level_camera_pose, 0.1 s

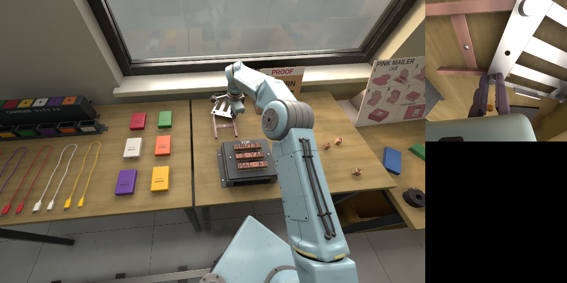R 95 594 573, 0 99 -10, -27 10 96, 13. Base. Camera 627, 0 82 57, 100 0 0
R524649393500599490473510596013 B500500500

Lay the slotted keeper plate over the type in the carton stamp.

R524649393500599490473510596008
